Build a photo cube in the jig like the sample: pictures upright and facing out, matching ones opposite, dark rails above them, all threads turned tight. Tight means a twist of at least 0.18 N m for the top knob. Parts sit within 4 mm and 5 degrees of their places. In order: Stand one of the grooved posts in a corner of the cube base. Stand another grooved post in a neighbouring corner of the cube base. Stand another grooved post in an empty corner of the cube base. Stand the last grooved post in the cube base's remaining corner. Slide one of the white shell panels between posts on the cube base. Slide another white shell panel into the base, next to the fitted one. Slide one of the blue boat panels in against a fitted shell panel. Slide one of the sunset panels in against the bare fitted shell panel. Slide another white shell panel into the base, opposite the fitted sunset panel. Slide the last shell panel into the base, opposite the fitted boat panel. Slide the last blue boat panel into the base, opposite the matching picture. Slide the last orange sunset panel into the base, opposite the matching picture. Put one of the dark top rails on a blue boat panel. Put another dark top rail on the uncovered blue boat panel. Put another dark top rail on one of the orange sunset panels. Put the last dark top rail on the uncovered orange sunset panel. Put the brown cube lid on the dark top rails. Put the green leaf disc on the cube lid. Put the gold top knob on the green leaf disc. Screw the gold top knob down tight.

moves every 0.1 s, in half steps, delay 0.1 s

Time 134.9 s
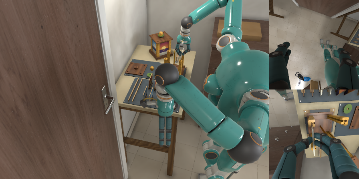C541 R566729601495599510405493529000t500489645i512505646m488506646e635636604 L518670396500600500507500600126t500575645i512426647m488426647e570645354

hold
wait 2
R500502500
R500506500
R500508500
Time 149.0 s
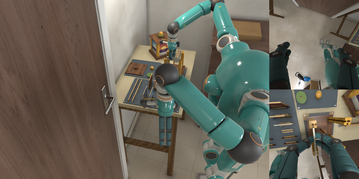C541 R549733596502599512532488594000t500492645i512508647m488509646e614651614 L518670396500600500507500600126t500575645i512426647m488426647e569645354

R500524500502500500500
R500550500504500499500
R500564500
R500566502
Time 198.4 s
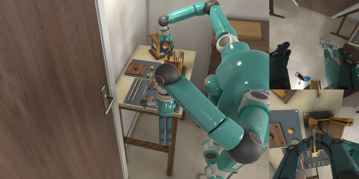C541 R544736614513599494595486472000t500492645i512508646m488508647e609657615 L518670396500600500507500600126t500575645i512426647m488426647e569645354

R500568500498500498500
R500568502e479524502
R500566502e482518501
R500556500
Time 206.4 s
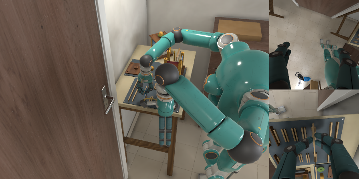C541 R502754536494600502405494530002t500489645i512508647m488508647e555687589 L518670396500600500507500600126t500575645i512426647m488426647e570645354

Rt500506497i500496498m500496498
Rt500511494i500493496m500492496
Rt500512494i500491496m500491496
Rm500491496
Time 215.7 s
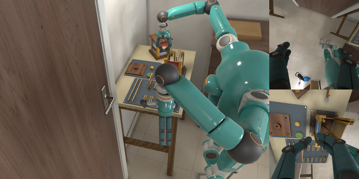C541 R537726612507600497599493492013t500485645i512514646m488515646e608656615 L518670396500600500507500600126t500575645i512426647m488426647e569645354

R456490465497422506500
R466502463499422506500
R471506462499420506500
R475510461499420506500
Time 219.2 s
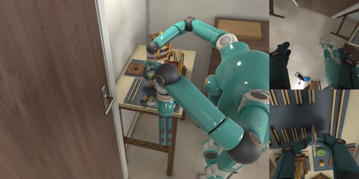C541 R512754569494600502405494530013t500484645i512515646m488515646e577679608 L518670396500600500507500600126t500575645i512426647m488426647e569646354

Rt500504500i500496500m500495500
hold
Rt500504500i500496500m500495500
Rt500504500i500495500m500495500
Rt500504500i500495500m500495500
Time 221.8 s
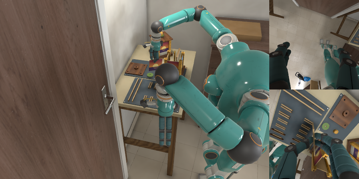C541 R520726582493600501478498598000t500491645i512507646m488507646e591664613 L518670396500600500507500600126t500575645i512426647m488426647e569646354

R519476530494580501500
R517476530494580499500
R519476530492580499500
R519478530492578500500
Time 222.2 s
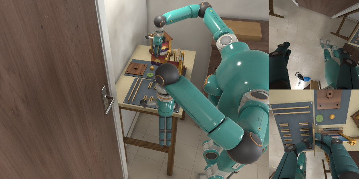C541 R524720589493600500536502593000t500491645i512507646m488507646e598660614 L518670396500600500507500600126t500575645i512426647m488426647e569646354

R521480528494578501500
R521480528494580499500
R521480528494580499500
R521480528492578499500
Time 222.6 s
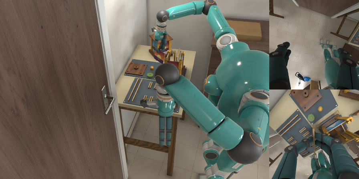C541 R528716595493600499582506557000t500491645i512507646m488507646e605656615 L518670396500600500507500600126t500575645i512426647m488426647e569646354

R523480527492578499500
R523482527494580499500
R525484527494580499500
R528484526492578499500
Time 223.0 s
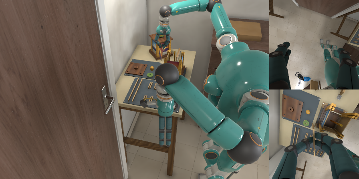C541 R534711602493600499600507494000t500491645i512507646m488507646e613651614 L518670396500600500507500600126t500575645i512426647m488426647e569646354

R530484526492580499500
R532484526492580499500
R534486527492580499500e536486494
R536488525493578497500
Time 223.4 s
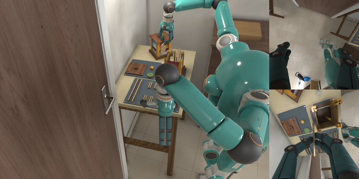C541 R539708607492600497583505445000t500491645i512507646m488507646e619647612 L518670396500600500507500600126t500575645i512426647m488426647e569646354

R538488523493578497500
R544494525493580497500
R547494523494578499500
R552498524493578497500
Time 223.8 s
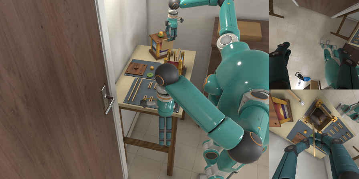C541 R548706612492600497539500408000t500491645i512507646m488507646e627644610 L518670396500600500507500600126t500575645i512426647m488426647e569645354

R554506526493576497500
R549516523494568497500
R539526518494554499500e530488483
R526536513496530499500
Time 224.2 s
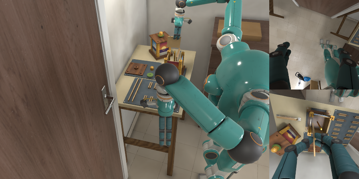C541 R559707617492600496485495401000t500491645i512507646m488507646e636638605 L518670396500600500507500600126t500575645i512426647m488426647e570645354

R513540507498510500500
R506528503
hold
R500502500
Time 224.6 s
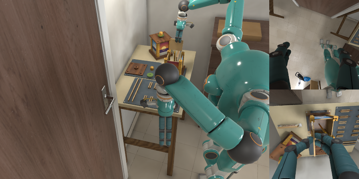C541 R563714619492600496471493405000t500491645i512507646m488507646e638638604 L518670396500600500507500600126t500575645i512426647m488426647e569646354

hold
hold
Ri500493498
hold
hold
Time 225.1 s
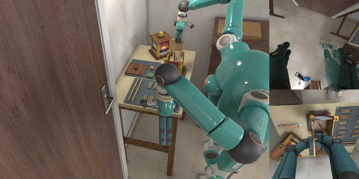C541 R563715619492600496471493404000t500491645i512508646m488507646e638638604 L518670396500600500507500600126t500575645i512426647m488426647e569646354

R498504500
R498508500
R500510500
R502508500
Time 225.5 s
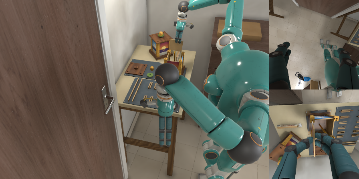C541 R562715619492600496471493404000t500491645i512508646m488507646e638638605 L518670396500600500507500600126t500575645i512426647m488426647e569646354

R504506499
R505504497
R502504498
R500506500i500491497
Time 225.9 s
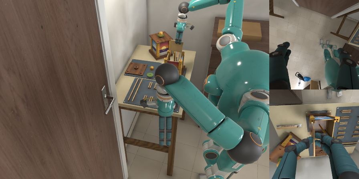C541 R563717618492600496472493404000t500491645i512508646m488507646e638638604 L518670396500600500507500600126t500575645i512426647m488426647e569646354

R498506502500500498500
R496506501501500494500
R494504501499500494500
R494504501499498494500
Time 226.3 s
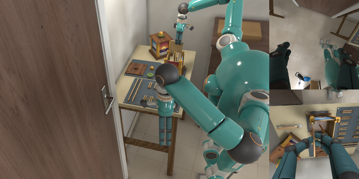C541 R563718619494600496471494404000t500491645i512507647m488507646e637638605 L518670396500600500507500600126t500575645i512426647m488426647e569645354

hold
R498502500
hold
hold
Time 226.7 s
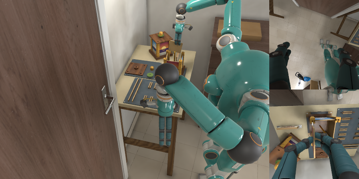C541 R562718619496600496472495404000t500491645i512508647m488507646e635639606 L518670396500600500507500600126t500575645i512426647m488426647e569646354

R500490500
R502480500
R504480501
R506484499498498502500
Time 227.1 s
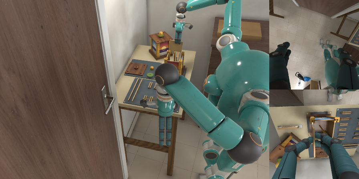C541 R562716619496600496472495404000t500491645i512507647m488507646e635639606 L518670396500600500507500600126t500575645i512426647m488426647e569646354

hold
hold
R500500500
Rt500511495i500491495
hold
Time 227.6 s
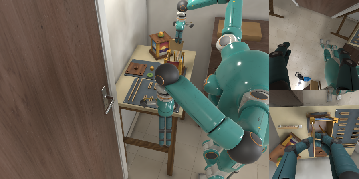C541 R563714618496600495473494404000t500491645i512507647m488507646e636638605 L518670396500600500507500600126t500575645i512426647m488426647e569646354

hold
hold
R501504496
R501506494
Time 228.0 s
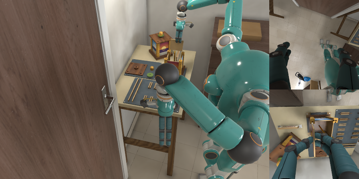C541 R563714618496600495473494404000t500491645i512507646m488507646e636638605 L518670396500600500507500600126t500575645i512426647m488426647e569646354

R501506496
hold
R500504500
R500506500
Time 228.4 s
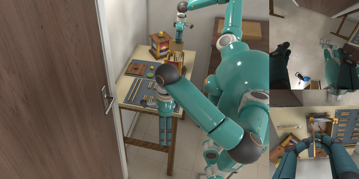C541 R563715618496600495473494404000t500491645i512507646m488507646e636638605 L518670396500600500507500600126t500575645i512426647m488426647e569646354

R502510498
R504510499
R504508499
R502506500
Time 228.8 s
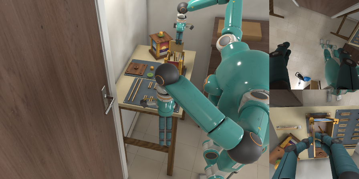C541 R563717618496600495473494404000t500491645i512507646m488507646e636638605 L518670396500600500507500600126t500575645i512426647m488426647e569646354

R495506503496500497500
R491504506493500493500
R491502506492500490500
R493502505491500492500
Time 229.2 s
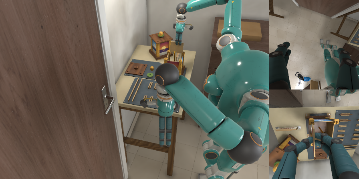C541 R563718618498600492473492404000t500491645i512507646m488507646e634639606 L518670396500600500507500600126t500575645i512426647m488426647e569646354

hold
hold
R500500500
hold
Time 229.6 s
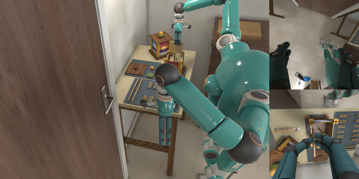C541 R562719619502599488473489404000t500491645i512507646m488507646e631641608 L518670396500600500507500600126t500575645i512426647m488426647e569646354

R500504502
R500526502
R500550500
R500564500
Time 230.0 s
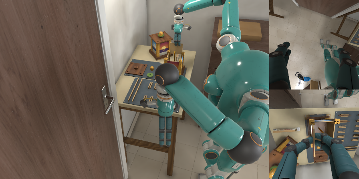C541 R562724619502599488472489404000t500491645i512507646m488507646e630642609 L518670396500600500507500600126t500575645i512426647m488426647e569646354

R500566500
R500560500
R500550500
R500538500
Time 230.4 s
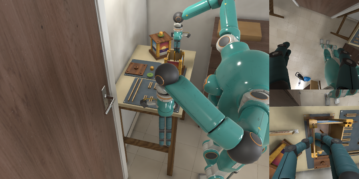C541 R562736619502599488473489404000t500491645i512507646m488507646e627644610 L518670396500600500507500600126t500575645i512426647m488426647e569646354

R502530500
R500516500
R500506500
hold
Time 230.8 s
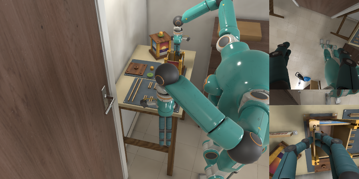C541 R562741619502599488473489404000t500491645i512507646m488507646e625645611 L518670396500600500507500600126t500575645i512426647m488426647e569646354

hold
Rt500508497i500493497m500493497
Rt500503499i500498499m500497499
Rt500499500i500501500m500501500
Rt500498500i500502500m500502500
Rt500497500i500503500m500503500
Rt500496500i500504500m500504500
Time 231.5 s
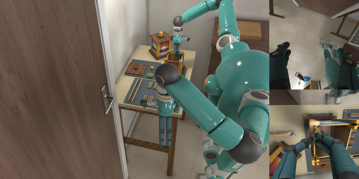C541 R562741619502599488473489404003t500489645i512509646m488509647e625645611 L518670396500600500507500600126t500575645i512426647m488426647e569646354

Ri500503500
Rt500498500i500503500m500504500
hold
Rm500503500
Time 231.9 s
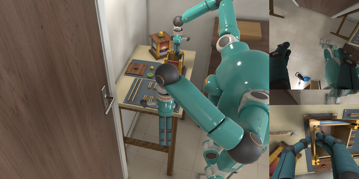C541 R562741619502599488473489404010t500486645i512513646m488512647e625645611 L518670396500600500507500600126t500575645i512426647m488426647e569646354

Rm500503500
Rm500503500
R500500500m500503500
Rm500503500
R500496500
R500474500
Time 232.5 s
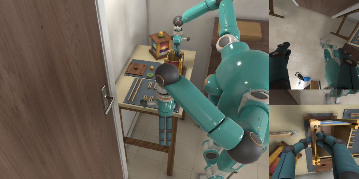C541 R562741619502599488473489404011t500486645i512513646m488514646e625645611 L518670396500600500507500600126t500575645i512426647m488426647e569646354

R500446498e522492494
R501418496500498500500m500502501
R501402494500494500500m500500501
R500394488502486500500t500499500i500501500m500499500
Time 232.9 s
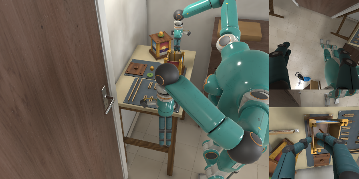C541 R562725618502599488474489404012t500486645i512514646m488516647e630642609 L518670396500600500507500600126t500575645i512426647m488426647e569645354

R501394476502478500500
R499416461500474500500
R499448449500474500500m500499500
R498484435500472502500
